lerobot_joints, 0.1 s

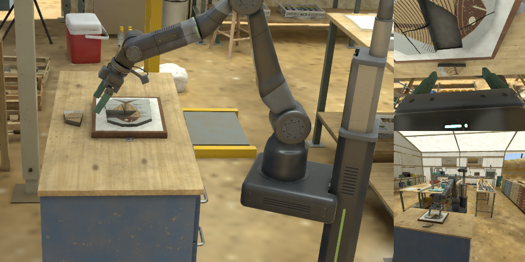R joints -21 31 81 0 38 -5, 651 154 990, 47 18 -86, -42 90 -4, 107. Torso joints 392. Base. Camera -173 1927 1770, 24 -88 -41, -95 -29 6
{"j1.pos": -20.7, "j2.pos": 31.2, "j3.pos": 80.9, "j4.pos": 0.1, "j5.pos": 37.7, "j6.pos": -5.2, "grip.pos": 98, "t1.pos": 391.8, "forward.pos": 0.0, "left.pos": 0.0, "turn_left.pos": 0.0}

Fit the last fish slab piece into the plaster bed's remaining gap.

{"j1.pos": -18.2, "j2.pos": 36.4, "j3.pos": 73.6, "j4.pos": 5.3, "j5.pos": 39.7, "j6.pos": -11.9, "grip.pos": 100, "t1.pos": 391.8, "forward.pos": 0.0, "left.pos": 0.1, "turn_left.pos": 0.0}
